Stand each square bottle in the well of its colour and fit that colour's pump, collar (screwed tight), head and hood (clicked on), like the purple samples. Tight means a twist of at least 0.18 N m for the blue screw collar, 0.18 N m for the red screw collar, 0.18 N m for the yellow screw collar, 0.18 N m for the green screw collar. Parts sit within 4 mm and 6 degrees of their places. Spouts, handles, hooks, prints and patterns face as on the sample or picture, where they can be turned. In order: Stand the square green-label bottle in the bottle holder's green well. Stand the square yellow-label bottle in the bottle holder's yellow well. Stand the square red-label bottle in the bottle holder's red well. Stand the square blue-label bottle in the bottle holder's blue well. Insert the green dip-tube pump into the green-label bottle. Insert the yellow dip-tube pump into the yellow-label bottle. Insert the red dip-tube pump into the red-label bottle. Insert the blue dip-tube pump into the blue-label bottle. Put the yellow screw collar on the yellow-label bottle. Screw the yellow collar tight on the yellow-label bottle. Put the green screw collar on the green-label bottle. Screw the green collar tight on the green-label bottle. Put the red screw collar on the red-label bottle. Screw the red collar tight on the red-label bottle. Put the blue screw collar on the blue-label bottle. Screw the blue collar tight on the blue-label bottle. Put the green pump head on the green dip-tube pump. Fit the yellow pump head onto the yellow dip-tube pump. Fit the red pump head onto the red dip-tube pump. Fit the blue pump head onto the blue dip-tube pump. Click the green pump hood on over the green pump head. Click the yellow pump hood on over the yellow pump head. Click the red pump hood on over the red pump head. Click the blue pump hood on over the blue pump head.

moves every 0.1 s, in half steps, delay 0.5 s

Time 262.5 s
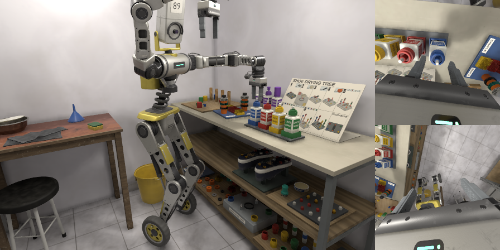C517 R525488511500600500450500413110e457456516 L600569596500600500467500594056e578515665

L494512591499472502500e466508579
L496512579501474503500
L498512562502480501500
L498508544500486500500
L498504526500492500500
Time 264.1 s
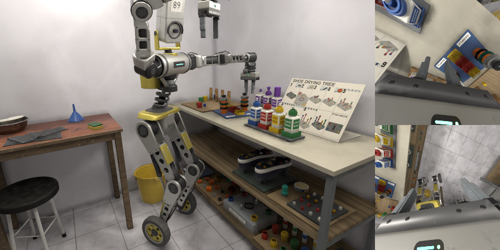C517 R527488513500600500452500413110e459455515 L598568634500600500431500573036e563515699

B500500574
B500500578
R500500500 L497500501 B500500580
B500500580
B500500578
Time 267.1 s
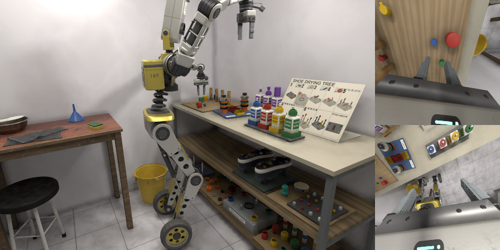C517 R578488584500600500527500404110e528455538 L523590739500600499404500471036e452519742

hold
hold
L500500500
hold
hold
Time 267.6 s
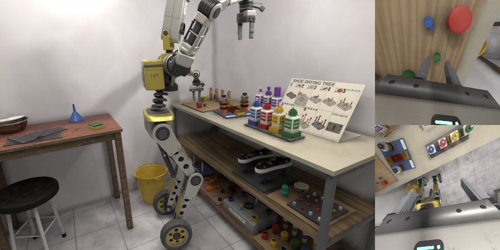C517 R578488584500600500527500404110e528455538 L517600744500600500407500463036e450519742

L502518501
L501534503
L499536502
L500528500
L500520500
L500512500
L500506500
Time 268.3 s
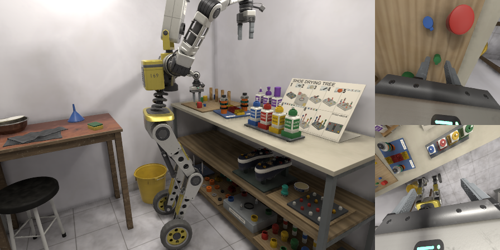C517 R578488584500600500527500404110e528455538 L517604745500600500407500463036e452520742

hold
hold
L500500500498500499464
hold
hold
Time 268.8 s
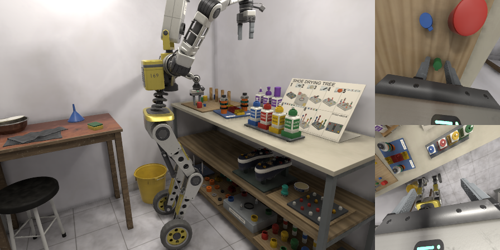C517 R578488584500600500527500404110e528455538 L517609745500600500407500463036e453521742

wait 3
L500480500500496500500
L503460499500490500500
L505450498500480500500
L505450498500470500500
L507450499500462500500
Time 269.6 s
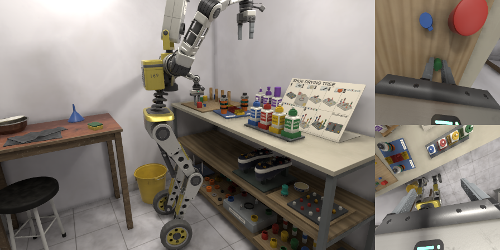C517 R578488584500600500527500404110e528455538 L517609745500600499407500463019e453521742

L508450497500460500500
L508452497500462500500
L508452497500464500500
L509450500500462500500
L507452499500462500500
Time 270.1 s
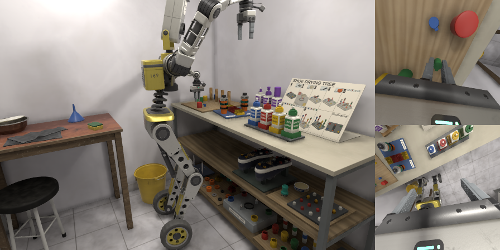C517 R578488584500600500527500404110e528455538 L518598745500600500415500447018e450519742

L508452497500462500500
L508452497500462500500
L508450497499462502500
L508450497499462502500
L510450498500462500500
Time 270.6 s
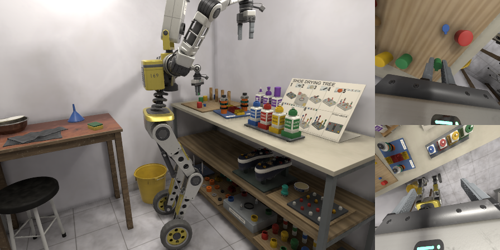C517 R578488584500600500527500404110e528455538 L520585744501600500439500421018e449517742

L508454497500464500500
L507458499500468500500
L505466498500474500500
L503482499500484500500
L502494501
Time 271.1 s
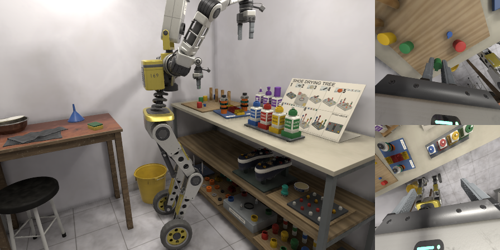C517 R578488584500600500527500404110e528455538 L522572743500600500471500404018e450517742

hold
L500500500
hold
B500500496
B500500490
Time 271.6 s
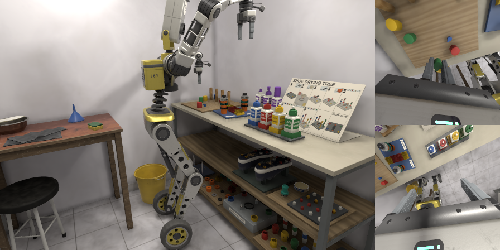C517 R578488584500600500527500404110e528455538 L524563743500600500493500400018e452516742

B500500483
B500500476
L501500498 B500500468
R499500497 B500500461
L503500499 B500500455
B500500449
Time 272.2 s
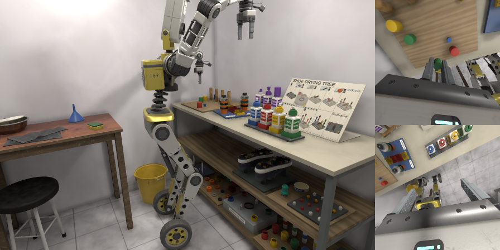C517 R578488582500600500525500403110e526455536 L526563742501600500491500400018e455516742

B500500443
B500500438
B500500434
L501500498 B500500429
B500500425
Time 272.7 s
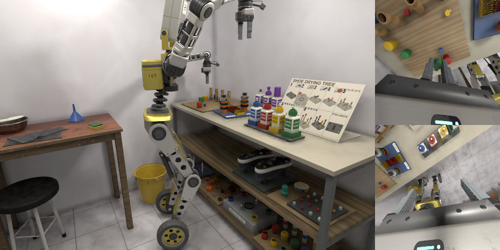C517 R573488566500600500511500401110e514455527 L544563732500600500477500403018e475516742

B500500421
B500500419
R498500499 B500500417
B500500415
B500500414
